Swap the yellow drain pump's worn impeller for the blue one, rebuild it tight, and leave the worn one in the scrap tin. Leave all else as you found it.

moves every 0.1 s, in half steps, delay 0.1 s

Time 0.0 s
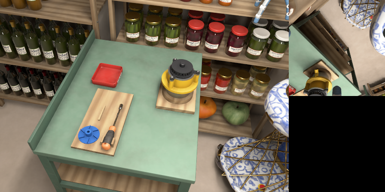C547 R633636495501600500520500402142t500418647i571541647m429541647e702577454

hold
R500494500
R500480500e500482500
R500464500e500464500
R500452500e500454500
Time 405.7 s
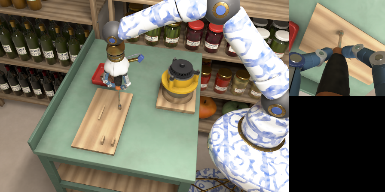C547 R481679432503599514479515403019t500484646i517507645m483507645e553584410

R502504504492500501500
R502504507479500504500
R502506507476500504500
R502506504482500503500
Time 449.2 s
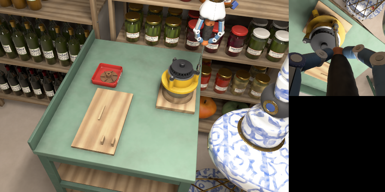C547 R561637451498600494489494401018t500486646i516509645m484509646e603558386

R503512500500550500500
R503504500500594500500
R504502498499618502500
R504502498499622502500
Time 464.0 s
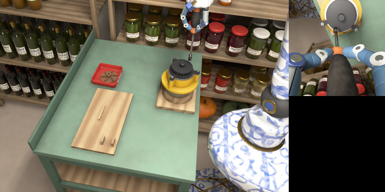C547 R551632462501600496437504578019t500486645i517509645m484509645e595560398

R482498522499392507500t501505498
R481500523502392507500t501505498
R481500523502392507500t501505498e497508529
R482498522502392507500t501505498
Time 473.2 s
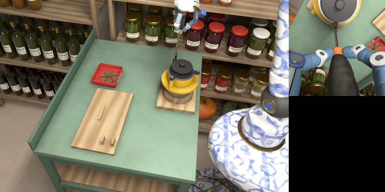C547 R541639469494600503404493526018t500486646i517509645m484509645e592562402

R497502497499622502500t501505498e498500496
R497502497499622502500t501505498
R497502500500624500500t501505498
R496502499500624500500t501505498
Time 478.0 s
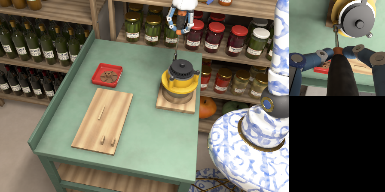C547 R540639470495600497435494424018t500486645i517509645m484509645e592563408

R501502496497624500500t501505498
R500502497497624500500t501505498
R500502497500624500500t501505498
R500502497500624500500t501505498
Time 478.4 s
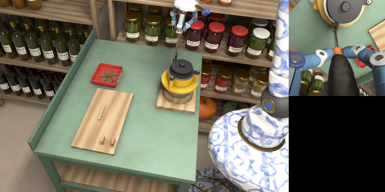C547 R540639469494600501400494504018t500486645i517509645m484509645e592562403

R498502496499624502500t501505498
R497502497499622502500t501505498
R497502497499622502500t501505498
R496504499499622502500t501505498
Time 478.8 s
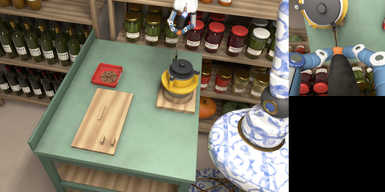C547 R540639469497600506441494580018t500486645i517509645m484509645e590562401

R496504499499622502500t501505498
R494502501497624500500t501505498e487506510
R494502501497624500500t501505498
R496504502500624500500t501506498
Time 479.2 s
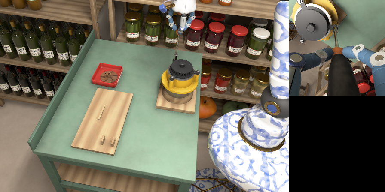C547 R540639469502600505526494596018t500486645i517509645m484509645e587563403

R497504503500622500500t501505498
R497504503499622502500t501505498
R498504506499624502500t501505497
R499504504500624500500t501505497
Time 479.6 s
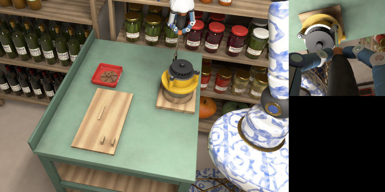C547 R539639469505600501591494540018t500486646i517509645m484509645e584564404

R499502504500614500500t501505497
R500496503500572500500t501505498
R502488501500520500500t501505498
R501488498500456500500t501505498
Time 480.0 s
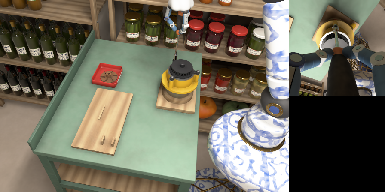C547 R539639470506600498597494477019t500486645i517509645m484509645e582565405

R500492497500406500500t501506498
R500496497500382500500t501506498
R501498496501378498500t501506498
R502498494501378498500t501505497
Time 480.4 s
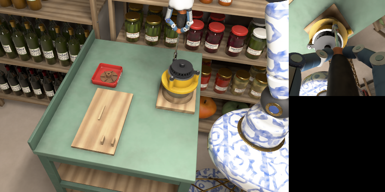C547 R539638469506600502590494542018t500486646i517509645m484509646e584564403

R503498497500378500500t501505497
R504500498500378500500t501505497
R504500498500378500500t501505498
R504498498501378498500t501505498
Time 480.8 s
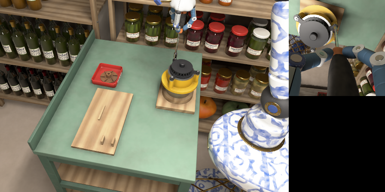C547 R540638469502600506524494597018t500486645i517509645m484509646e588562402

R503498500501378498500t501505498
R504498501501378498500t501506498
R503498503500378500500t501506498
R503500503500376500500t501506497e514500511
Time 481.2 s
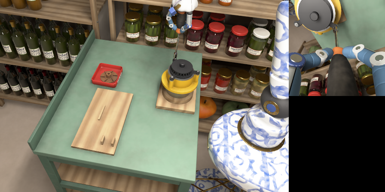C547 R540637469497600506439493579018t500486646i517509645m484509646e591562401

R503500503501378498500t501506497
R503498505501378498500t501505497
R500498503501378498500t501505497
R499500504501378498500t501505497
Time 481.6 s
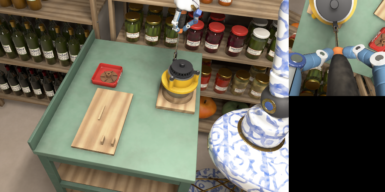C547 R541637469494600502400494502018t500486646i517509645m484509646e593562404

R499500504501378498500t501505498
R499500504501376498500t501505498
R497498503501378498500t501505498
R496498502500378500500t501506498
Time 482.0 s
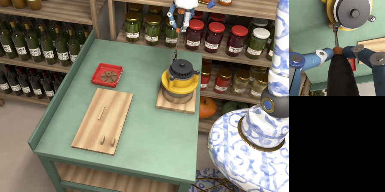C547 R540638470495600497436494423019t500486645i517509645m484509646e592564408

R497500500500386500500t501506498
R499500502500426500500t501506498
Rt501506497
Rt501505497
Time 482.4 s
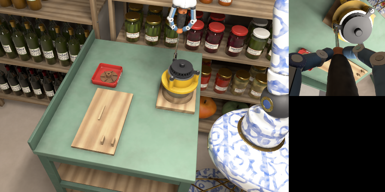C547 R540638470498600494496494400018t500486646i517509645m484509646e592565411

Rt501505497
Rt501505497
R500508500t501505498
R500514500503508500500t501505498
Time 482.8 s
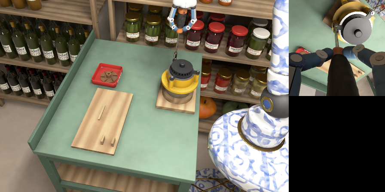C547 R540638470498600494496494400018t500486645i517509645m484509646e592565411

R501512498501548498500t501505498
R503504497500594500500t501506497
R504502498499618502500t501506497
R504502498499624502500t501505498
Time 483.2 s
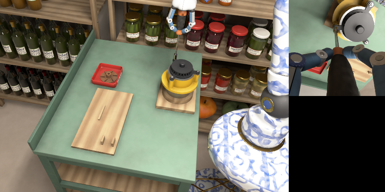C547 R540639470496600496453495412018t500486645i517509645m484509645e592564408

R503502497499624502500t501505498
R501502496499622502500t501505498
R501502496500624500500t501505498
R501502496500624500500t501505498
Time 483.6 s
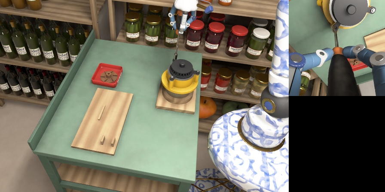C547 R541639469494600501402494482018t500486645i517509645m484509645e592562404

R500502497499622502500t501505498
R498502496499622502500t501505498
R497502497499622502500t501506498e497500497
R496502499499622502500t501506497
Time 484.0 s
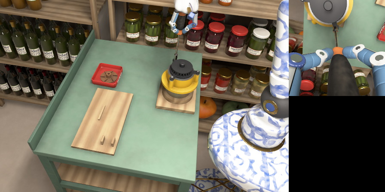C547 R541639469497600505424494565018t500486646i517509645m484509645e591562402

R497502500499624502500t501505497
R496502499499622502500t501505497
R496502499500622500500t501505498
R496502502500622500500t501505498
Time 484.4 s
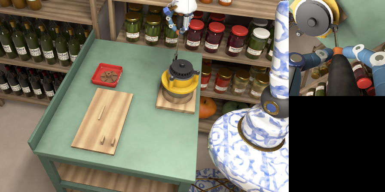C547 R540640469501600506504494600018t500486645i517509645m484509645e588562402

R496504502499622502500t501505498
R496504502499624502500t501505498
R497502503499622502500t501505498
R498504506499622502500t501506498
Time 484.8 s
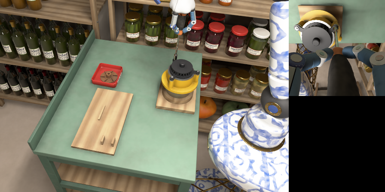C547 R539640469505600503580494560018t500486645i517509645m484509645e584564403

R499504504499624502500t501506498
R499502504500616500500t501505498
R500496503500572500500t501505497
R502488501500520500500t501505497
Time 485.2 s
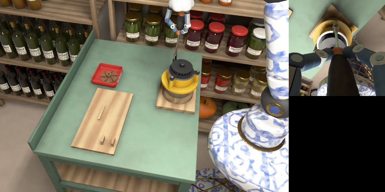C547 R539639469505600498598494481018t500486646i517509645m484509646e581565404

R501488498500456500500t501506497
R500492497500404500500t501505498
R500496497501382498500t501505498
R501498496501378498500t501505498
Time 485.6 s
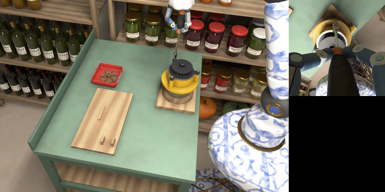C547 R539638469505600500598495521019t500486645i517509645m484509646e583564403

R504498495501378498500t501506498
R503498497500378500500t501506498
R504498498500376497500t501506497
R504500498500378497500t501506497e523494500
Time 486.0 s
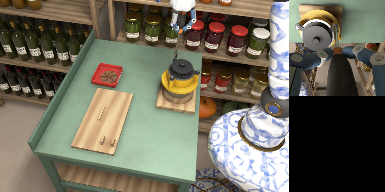C547 R540638469503600505545494589018t500486646i517509645m484509646e587563402

R503500500500378500500t501506497
R504498501500378500500t501505497
R504498501501378498500t501505497
R503498503501378498500t501505497
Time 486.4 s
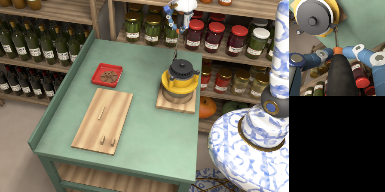C547 R540638469499600506458494591018t500486645i517509645m484509646e591562402

R503500503500378500500t501505498
R503500503498378499500t501505498
R502500504501378498500t501505498
R499498504501376498500t501506498
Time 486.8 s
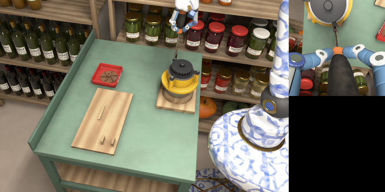C547 R541638469495600503403494525019t500486645i517509645m484509646e592562403

R499498504501378498500t501506498
R499498504501378498500t501506498
R499500504501378498500t501506497
R499500502501378498500t501506497
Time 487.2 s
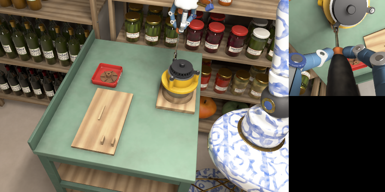C547 R540638470495600498420495440018t500486646i517509645m484509646e592563407

R496500502500378500500t501506497
R496498502500386500500t501505497
R499498502500428500500t501505497
R500500500500472500500t501505497
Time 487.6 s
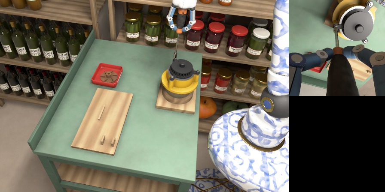C547 R540638470498600495491494401018t500486645i517509645m484509646e592564411

Rt501506498
Rt501506498m527493485
Rt501506498
R501506498500500500500t501506497
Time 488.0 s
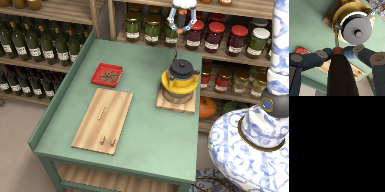C547 R540638470498600494496494400018t500486646i516509645m484509646e592564411

R501514498498508499500t501506497
R501512498498550499500t501506497
R503504500500594500500t501505497
R503502497499616502500t501505497
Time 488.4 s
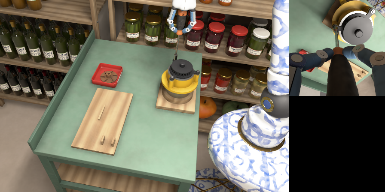C547 R540640470497600495473494404018t500486646i516509645m484509646e592564409

R503502497499622502500t501505498
R501502498500624500500t501505498
R503502497500624500500t501505498
R500502497500622500500t501506498
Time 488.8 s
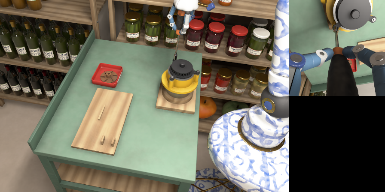C547 R541640470494600499408494461018t500486645i516509645m484509646e592562405

R498502496499622502500t501506498
R498502496499624502500t501506498
R498502496500624500500t501505497
R497502497500622500500t501505497e498500496
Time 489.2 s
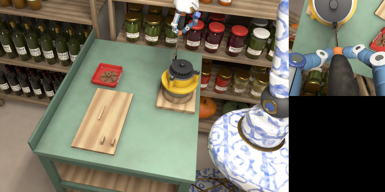C547 R541640469495600504412494547018t500486646i516509645m484509646e591562402

R497502497499622502500t501505497
R497502497499622502500t501505498
R494502498500622500500t501505498
R494502501500624500500t501505498
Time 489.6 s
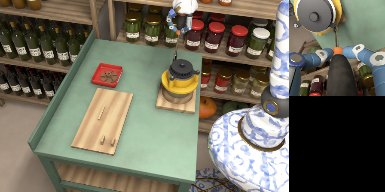C547 R540640469500600506481494598018t500486645i516509645m484509646e589562402

R496502502500622500500t501506498
R496502502499622502500t501506498
R496502502499622502500t501506498
R497502503500622500500t501505497
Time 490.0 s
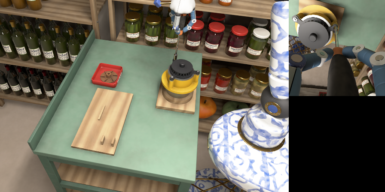C547 R539640469505600504565494576018t500486646i516509645m484509646e585564403

R497504503500624500500t501505497
R499504504500624500500t501505497
R499502504499614502500t501505498
R499494502500572500500t501505498
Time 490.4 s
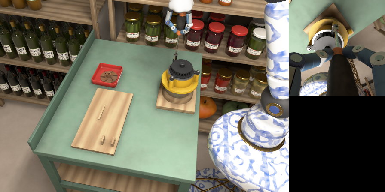C547 R539640469506600499600494497018t500486645i516509645m484509646e581565404

R500488500500520500500t501505498
R500488497500456500500t501506497
R500492497500404500500t501506497
R501496496501380498500t501506497
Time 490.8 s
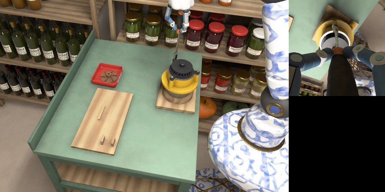C547 R539638469506600499600494499018t500486645i516509645m484509646e582565404

R501498496501378498500t501505498
R503498497500378500500t501505498
R503498497500378500500t501505498
R504498498501378498500t501506497
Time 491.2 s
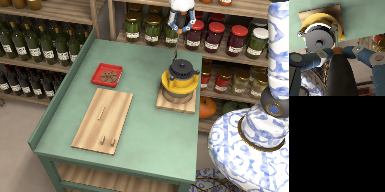C547 R539638469505600504563494577019t500486646i516509645m484509646e586563402

R504500498501378498500t501506497
R503500500498378499500t501506497
R504498501498378499500t501505498
R504498501500378500500t501505498
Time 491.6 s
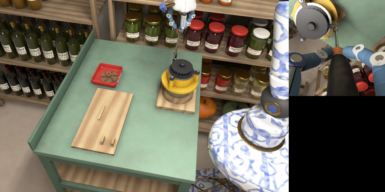C547 R540638469500600506480494598018t500486645i516509645m484509646e589562401

R504498501501378498500t501505498
R503500503501378498500t501506497e514500511
R502500504500378500500t501506497
R503498505500378500500t501506497
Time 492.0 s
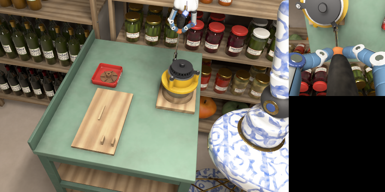C547 R541638469495600504411494545018t500486645i516509645m484509646e592562402

R500498503501378498500t501505498
R499500504501378498500t501505498
R499500504501376498500t501505498
R499500504501376498500t501506497
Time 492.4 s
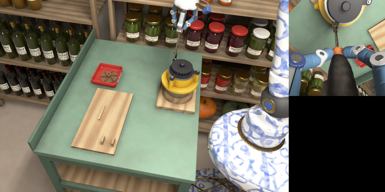C547 R541638470494600499409494459019t500486646i516509645m484509646e592563406

R497498503501378498500t501506497
R496498502500378500500t501506497
R494500501500386500500t501505498
R497500500500428500500t501505498
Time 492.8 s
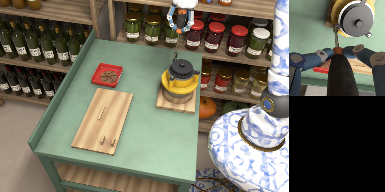C547 R540638470497600494475494403018t500486645i516509645m484509646e592564410

R500500500500472500500t501505498
Rt501506497
Rt501506497
R500500500500504500500t501506497
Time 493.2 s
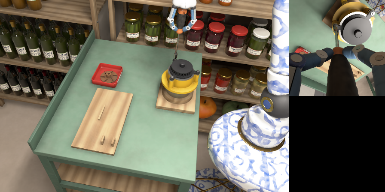C547 R540638470498600494497494400018t500486646i516509645m484509646e592565411

R500508500500514500500t501505498
R501514498500526500500t501505498
R501512498500538500500t501505497
R501504498500544500500t501506497
